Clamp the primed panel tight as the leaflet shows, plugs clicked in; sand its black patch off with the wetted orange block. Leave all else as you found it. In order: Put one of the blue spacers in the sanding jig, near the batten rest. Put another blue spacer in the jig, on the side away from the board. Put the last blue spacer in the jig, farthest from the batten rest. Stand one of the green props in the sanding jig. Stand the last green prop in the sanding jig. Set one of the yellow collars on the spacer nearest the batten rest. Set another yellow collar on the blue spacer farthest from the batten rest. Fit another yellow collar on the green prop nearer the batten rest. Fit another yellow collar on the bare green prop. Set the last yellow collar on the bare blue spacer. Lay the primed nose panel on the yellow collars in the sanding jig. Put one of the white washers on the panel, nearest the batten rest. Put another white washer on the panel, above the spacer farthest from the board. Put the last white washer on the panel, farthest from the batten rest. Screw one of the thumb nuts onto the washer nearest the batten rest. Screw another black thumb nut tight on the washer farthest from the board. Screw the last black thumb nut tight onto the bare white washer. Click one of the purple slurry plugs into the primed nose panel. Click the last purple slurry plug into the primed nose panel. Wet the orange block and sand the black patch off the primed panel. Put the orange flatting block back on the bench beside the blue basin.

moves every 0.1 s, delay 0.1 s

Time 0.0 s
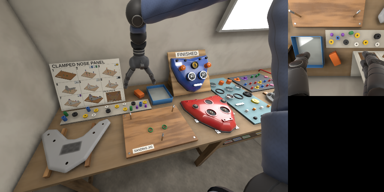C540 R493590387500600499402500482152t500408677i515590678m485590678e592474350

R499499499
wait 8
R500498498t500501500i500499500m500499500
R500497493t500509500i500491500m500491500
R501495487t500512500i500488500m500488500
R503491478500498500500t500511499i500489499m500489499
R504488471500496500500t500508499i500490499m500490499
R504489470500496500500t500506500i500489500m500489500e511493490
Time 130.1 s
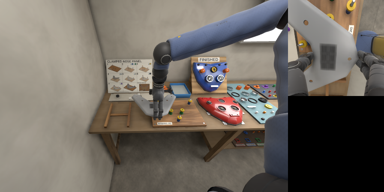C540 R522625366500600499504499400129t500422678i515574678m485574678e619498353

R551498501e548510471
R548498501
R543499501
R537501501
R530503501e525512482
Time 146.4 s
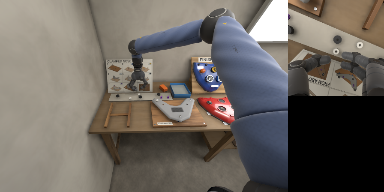C540 R487635432500600499406499465027t500474659i515524661m485524660e573513374

hold
hold
R500503498
R500509496
R501517496
R500522497
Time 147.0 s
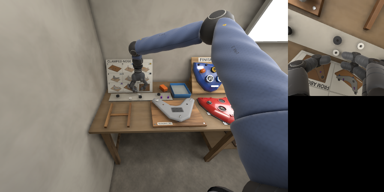C540 R487637431500600499406499465027t500474659i515524661m485524660e574515374

R500521498e497512504
R499516499e495508503
R499510499e497509503
R500506498
R500502499
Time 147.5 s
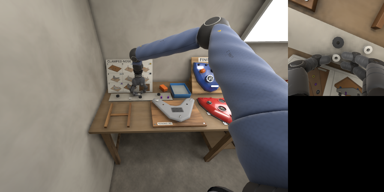C540 R487647431500600499406499465027t500474659i515524661m485524660e573520376

hold
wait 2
Rt500506500i500494500m500495500
hold
Ri500494500m500495500
Rt500503500i500494499m500495500
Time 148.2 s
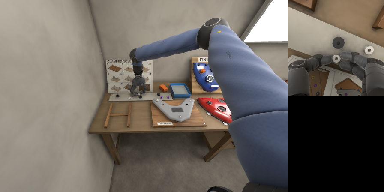C540 R487648431500600499406499465019t500479659i515520661m485520660e573520376

Rt500503500i500494499m500495500
Rt500498499i500499499m500495500
Rm500495500
Rm500495500
Rm500495500
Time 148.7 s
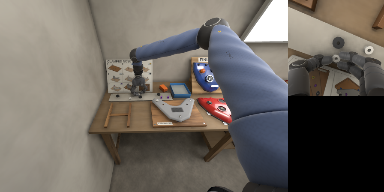C540 R487648431500600499406499465014t500479659i515516660m485514660e573520376

Rm500495500
Rt500503500i500498500m500499499
Rt500505499i500497499m500499498
R499498498m500500499
R499496498t500504499i500496498m500499499
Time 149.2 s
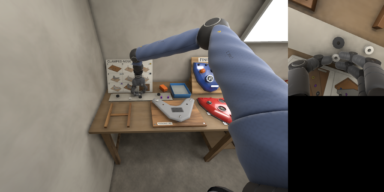C540 R487648431500600499406499465011t500480658i515516660m485509660e573520376

R500493499t500504499i500495498
R500488499t500504498m500498499
R500481498i500494497
R502472495t500505497m500497499
R509467488
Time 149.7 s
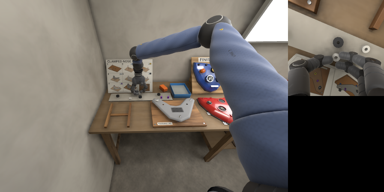C540 R487644431500600499406499465010t500480659i515517661m485509659e574518375

R519466478e525479489
R528473469t500506497i500493497
R534483464
R536492461t500507496i500492496
R537496461499500499500m500497499e542497485
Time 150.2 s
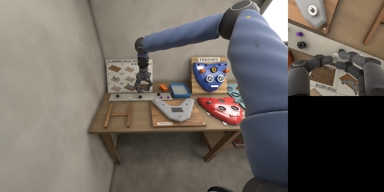C540 R499629419499600500406499465010t500480659i515516661m485509659e591508369

R536497460e541496483
R536497459e542499482
R536497460e543501481
R537497460e543502479
R537497460e542503477
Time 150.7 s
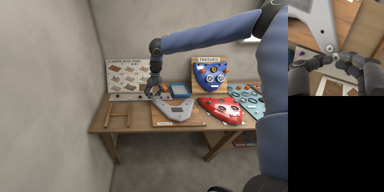C540 R519627398500600500406500465010t500480659i515516661m485509660e615506359

R537496460e542504475
R537496460e542505474
R536496460e541506473
R535497461e540508472
R533498464e539510471
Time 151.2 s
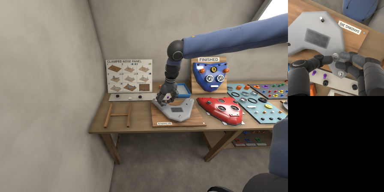C540 R540626377500600500406500465010t500480659i515516661m485509660e638507345

R530499467e533511473
R525501471e529511476
R520503477e524511481
R516506482e518511486
R510507488
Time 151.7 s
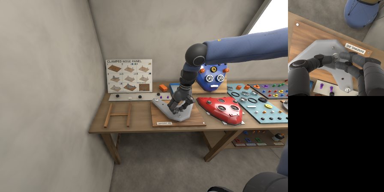C540 R554626363500600500406500465010t500480659i515516661m485509660e655512332

R505507493
R501505497m500498500
hold
hold
hold
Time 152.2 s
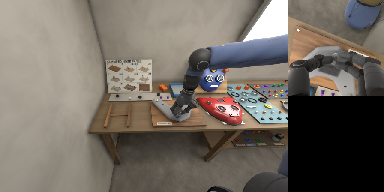C540 R558630358500600499406500465010t500481659i515516661m485509660e657515330

hold
R499500501
R499502502
R499503500
R499504499
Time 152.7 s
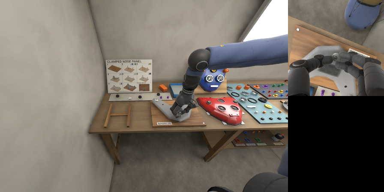C540 R558631359500600499406500465009t500481659i515516661m485509661e657515331

R499504499
R499505499
R499505498
R499504498
R499504499
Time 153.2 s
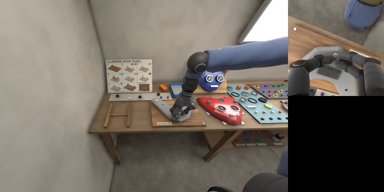C540 R558634359500600499406500465009t500481659i515516661m485509661e657517332

R499504499
R499503499
hold
hold
hold
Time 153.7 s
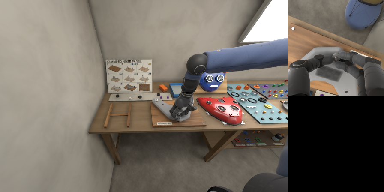C540 R558636359500600499406500465009t500481658i515517661m485509661e657518333

R500499499t500503499i500496498m500499500
Rt500499500i500499500m500501500
R499498499t500498500i500502500m500502500
R499497499t500497500i500503500m500504500
R499495499t500495500i500506500m500507500
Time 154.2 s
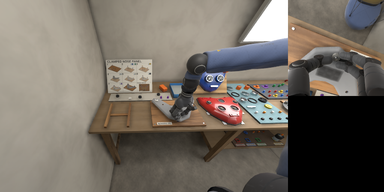C540 R558635359500600499406500465012t500480658i515518661m485510661e657518332

R498492499t500494500i500507500m500514500
R491489504t500497500i500504499e495492502
R482487510
R469489518
R460493525
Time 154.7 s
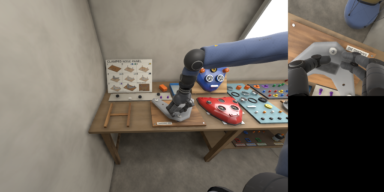C540 R553631363500600499406500466027t500474658i515524660m485524661e653514334

R454496529e458489533
R453498529e457491532
R453498529e457494530
R454499529e458496527
R454498529
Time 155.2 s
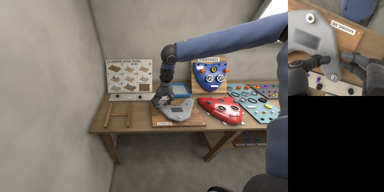C540 R529630378501600498406500465027t500475658i515524660m485524661e629508352

R453498530
R453499530
R453499530e455501520
R453498529e454500518
R453498529e453503517
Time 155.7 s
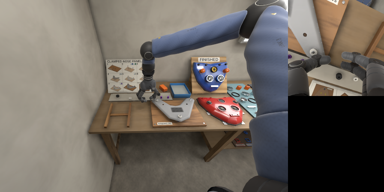C540 R504630394501600498406500465027t500475658i515524660m485524661e603506364

R453498529e454505515
R454499529e453505513
R456499528
R461501526
R468505520
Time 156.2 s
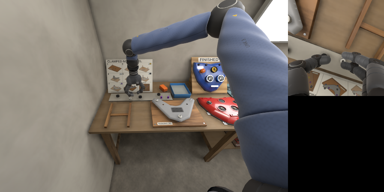C540 R479630410501600498406500465027t500475658i515524660m485524661e576507371

R475507515
R485508509
R493508504
hold
R499500499
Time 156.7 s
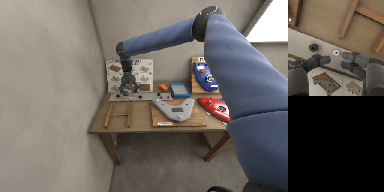C540 R470635416500600499406500465027t500475658i515524660m485524661e564512374

hold
R499499499
hold
hold
R499503499
R499509499
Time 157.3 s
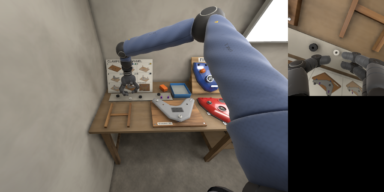C540 R470635416500600499406500465027t500475658i515524660m485524661e564512374

R499517499e496509503
R499522499e496513504
R499521498
R500517499
R500510499
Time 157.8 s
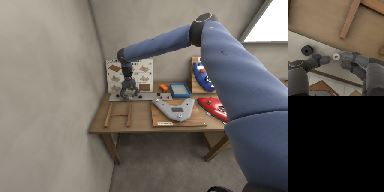C540 R470645416500600499406500465027t500475658i515524660m485524661e562517376

R500506499
R499502499
hold
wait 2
Rt500507500i500495500m500494499
hold
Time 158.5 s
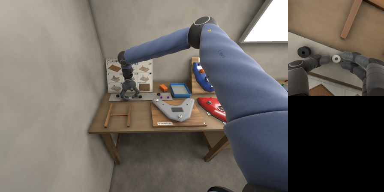C540 R470648416500600499406500465027t500475658i515524660m485524661e562519376

Ri500495500
Rt500503500i500495500m500495500
Ri500495500m500495500
Rt500502500i500495500m500495500
Rt500499500i500499500m500499500
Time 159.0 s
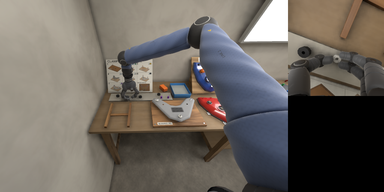C540 R470648416500600499406500465012t500482659i515517660m485516660e562519376

Rt500501499i500499499m500499499
Rt500504497i500497498m500497498
Rt500505497i500496498m500496498
R500498499i500496498m500496498
R500496499t500506498i500495498m500495498
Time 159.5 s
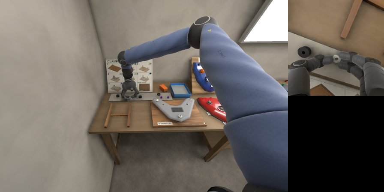C540 R470647416500600499406500465011t500482658i515516660m485515660e562519376

R499492498t500505498
R499488498
R502481498i500494497
R508473497
R520471496e520482493
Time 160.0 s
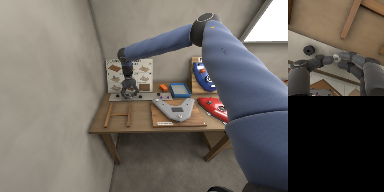C540 R471641416500600499406500466011t500483658i515516661m485515660e564517376

R536475493e534483491
R549482492e545488490
R553489491e549494489
R554493491e549497488
R554495491e548498486
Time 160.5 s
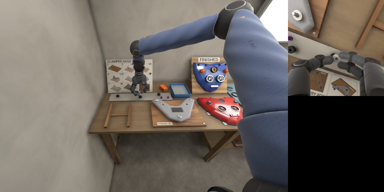C540 R490632414500600500406500465011t500483658i515516661m485515660e584508370

R554495491e548499484
R554494491e547500483
R554494490e546500481
R554495491e546501479
R554495491e545503478
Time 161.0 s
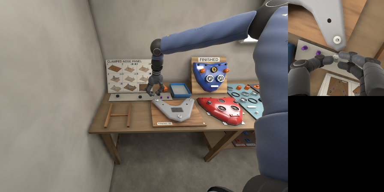C540 R520630410500600500406499465011t500483658i515516661m485515660e611507361

R554494491e544503476
R553494491e542504475
R553495490e542506473
R554495491e540506472
R554495491e538506471
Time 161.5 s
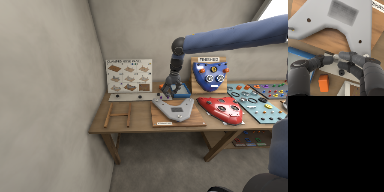C540 R553627405499600499406499465011t500483658i515516661m485515660e636508347

R552494492
R549495492
R545497492
R539499493e525509477
R532501494t500504499m500494497e519506481
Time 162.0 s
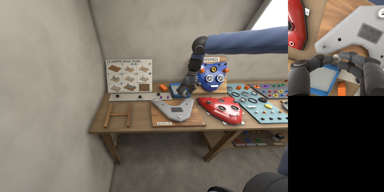C540 R579626402499600499406499465011t500483658i515516661m485515660e655513332

R525504495
R516506497
R508507498
R503505498t500506497m500496498
hold
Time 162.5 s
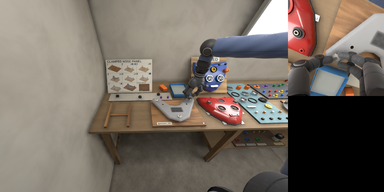C540 R590629400500600499406499465010t500481660i515514660m485514660e662516325

hold
hold
R499499499
hold
R499501499
R499503499
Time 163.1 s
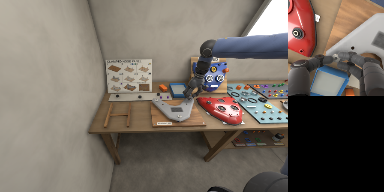C540 R590630400500600499406500465010t500481660i515514660m485514660e662517325

R499504499
R499504499
R499504499
R499504499
R499505499
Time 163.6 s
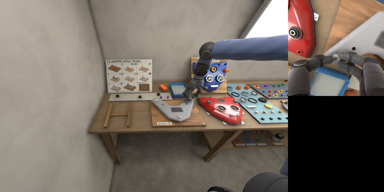C540 R590633400500600499406500465010t500482660i515515660m485514660e662518326

R499505499
R499504499t500506496i500496498
R499502499
hold
hold
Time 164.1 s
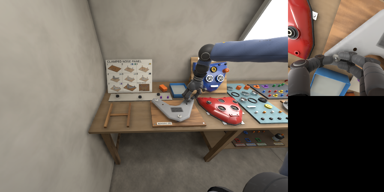C540 R590635401500600499406500465010t500482659i515515660m485515660e662519327

hold
R500499499t500504498i500497498m500497498
R500498499t500501500i500499500m500499500
Rt500499500i500501500m500501500
R499497499t500497500i500502500m500502500
R499494499t500496500i500504500m500504500
R497492499t500492500i500509500m500509500
R491490502t500492500i500510500m500510500
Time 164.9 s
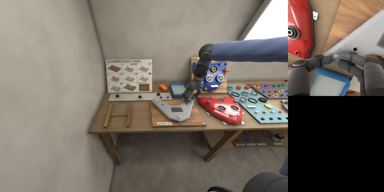C540 R590635401500600499406500465015t500480659i515517660m485517660e662519326

R483488507e488491511
R471490514e478488521
R460494519e470489529
R455499522e465492533
R454501523e463495533
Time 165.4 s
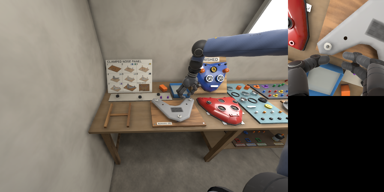C540 R578631406500600499406500465033t500472658i515527660m485527660e652514335

R454501523e463497532
R453501523e462499531
R453501523e461500529
R454501522e460501527
R457501520e463502524
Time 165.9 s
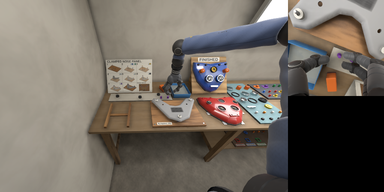C540 R553632419501600499406500466033t500472659i515527660m485527660e630511352

R462501518e467504521
R469501515e473505517
R476501511e478505513
R483501507e486504508
R489502504
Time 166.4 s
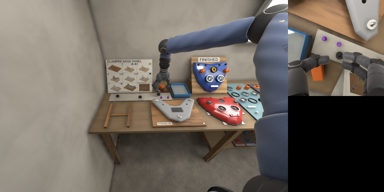C540 R535634428500600499406500465033t500472659i515527660m485527660e613511362

hold
R498499499
hold
hold
hold
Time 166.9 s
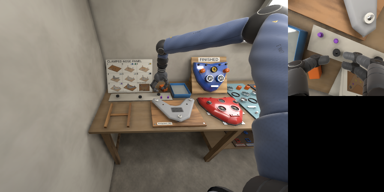C540 R532634429500600499406500465033t500472659i515527660m485527660e610511363

R500503499
R500509499
R500517499
R499521499
R499521498
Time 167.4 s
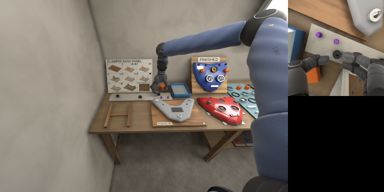C540 R532639430500600499406500465033t500472659i515527660m485527660e610514364

R499517499
R500511499
R499506498e499504502
hold
hold
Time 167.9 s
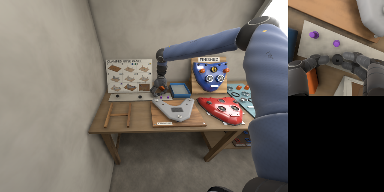C540 R532648429500600499406500466033t500472659i515527660m485527660e610519366

hold
R500499499t500506500i500495500m500495500
Rt500507500
Ri500495500m500495500
R499498499i500495500m500494500
Rt500497500i500495500m500494500
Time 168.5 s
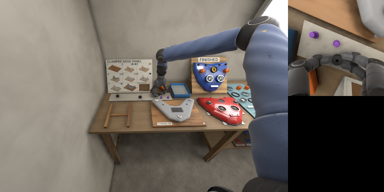C540 R532648429500600499406500465023t500478659i515523660m485522661e610519366

Rt500500499i500498499m500498499
Rt500504497i500498498m500498498
Rt500508496i500497497m500497497
R499498499t500506497
R499496499t500507498i500494498m500494498
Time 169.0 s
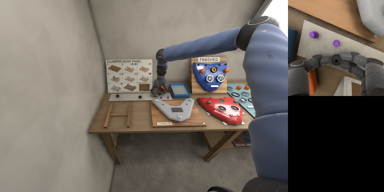C540 R532648429500600499406500465020t500477658i515520660m485520660e610519366

R499494499t500506498
R499490499
R499485498500499500500
R498479495500491500500
R498475492500480500500
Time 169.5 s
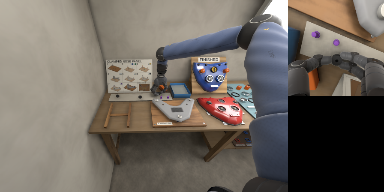C540 R532644429500600499406500465019t500478658i515520660m485519660e610517365

R497476490500467500500e498479493
R496481487500457499500e495477493
R495486486500452499500e495480494
R496488486500452500500e495483495
R496491486500452500500e495483495
